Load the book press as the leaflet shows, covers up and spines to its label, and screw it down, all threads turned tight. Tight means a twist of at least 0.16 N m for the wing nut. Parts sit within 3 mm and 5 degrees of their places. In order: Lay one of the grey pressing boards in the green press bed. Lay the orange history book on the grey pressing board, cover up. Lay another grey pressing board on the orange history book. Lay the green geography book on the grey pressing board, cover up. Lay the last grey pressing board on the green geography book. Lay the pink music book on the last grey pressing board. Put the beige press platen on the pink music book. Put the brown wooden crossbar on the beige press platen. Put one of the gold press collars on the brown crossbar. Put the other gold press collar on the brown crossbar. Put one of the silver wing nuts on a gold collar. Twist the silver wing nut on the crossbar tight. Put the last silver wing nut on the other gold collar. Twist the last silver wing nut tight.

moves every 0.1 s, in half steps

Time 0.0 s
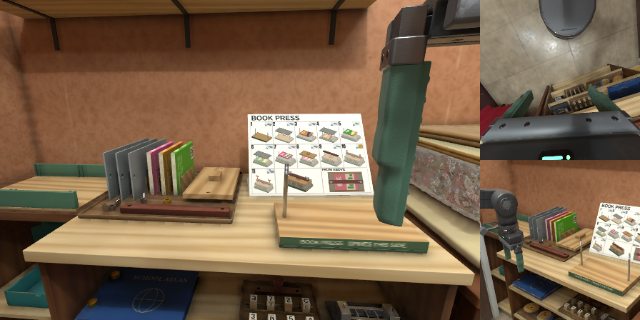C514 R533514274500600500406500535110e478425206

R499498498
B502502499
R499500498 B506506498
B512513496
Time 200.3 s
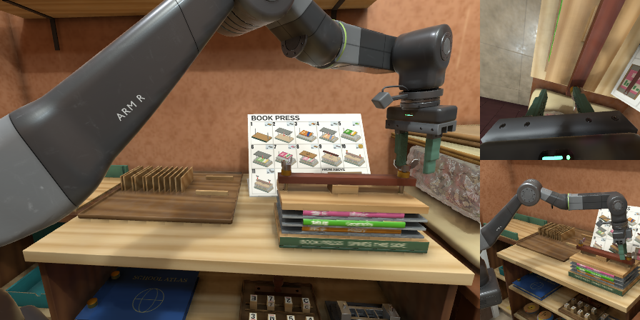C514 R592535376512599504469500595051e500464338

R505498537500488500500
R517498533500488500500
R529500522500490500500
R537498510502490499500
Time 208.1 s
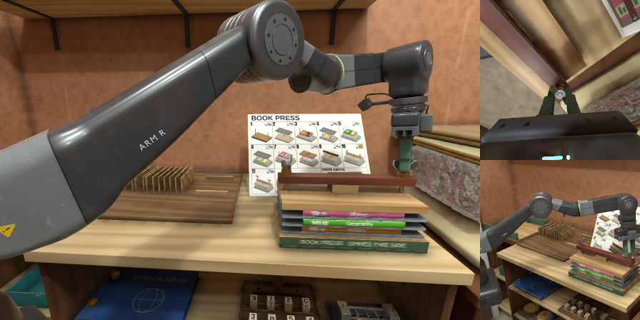C514 R594538385509599495562498578028e505479347

hold
hold
hold
R496472498497504500500
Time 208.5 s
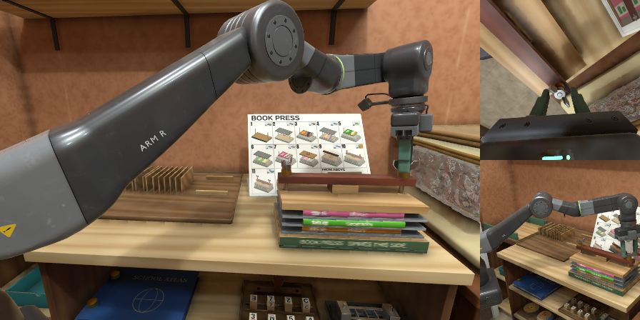C514 R594538385509599494563499577042e506480347

R495446497
R486432493
R473430484
R450440469
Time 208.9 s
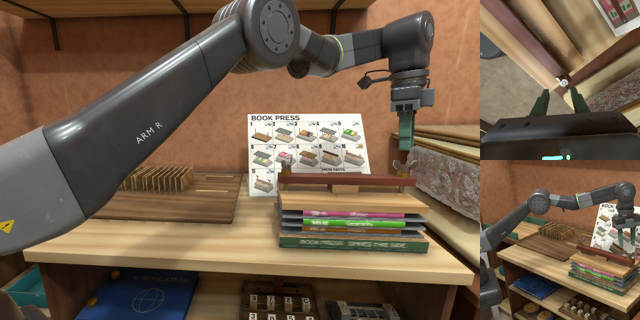C514 R591524382509599493564499577042e504476346

R428456456
R419466451
R419472451
R433480457
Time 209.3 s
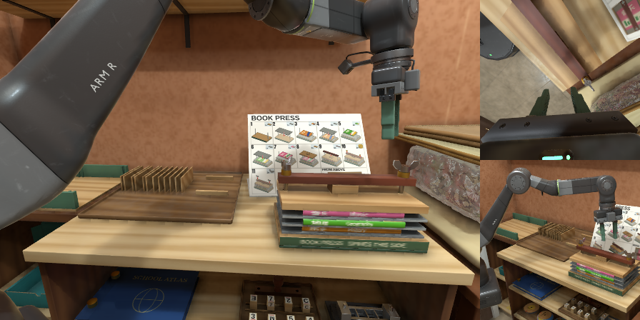C514 R574517372510599493564499577042e488452335

R449484467
R469490482
hold
hold
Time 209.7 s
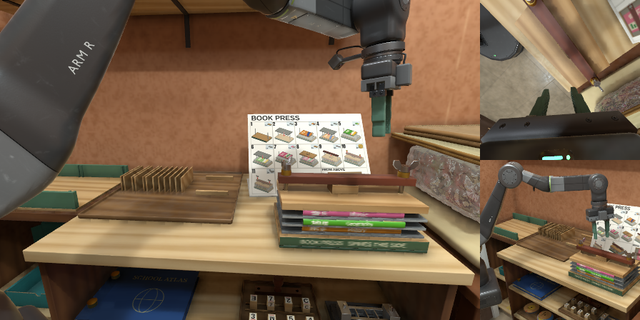C514 R569516369509599493564499577042e481445331

R499498498
hold
hold
hold
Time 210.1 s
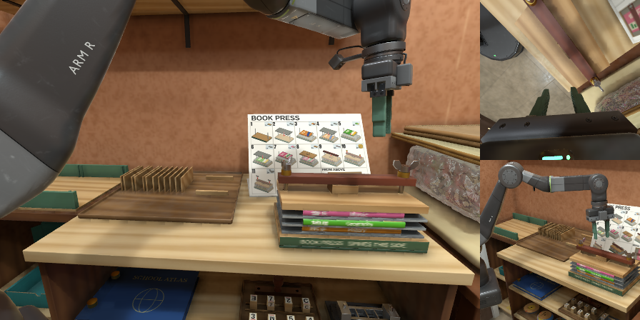C514 R569516369509599493564499577042e482445331

hold
hold
hold
hold
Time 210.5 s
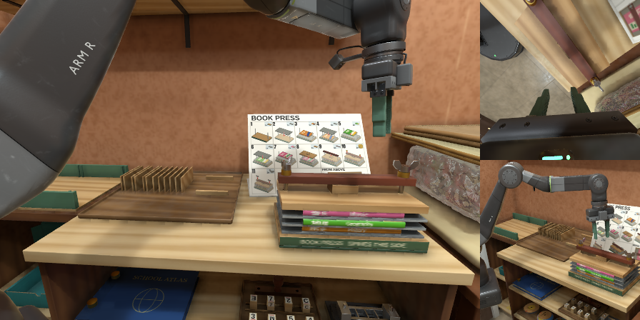C514 R569516369509599493564499577042e482445331

hold
hold
hold
hold
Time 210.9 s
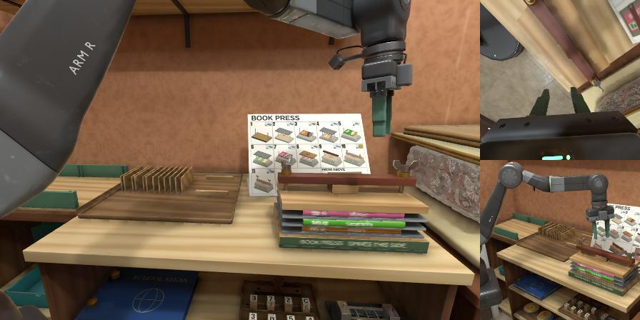C514 R569516369509599493564499577042e482445331

done
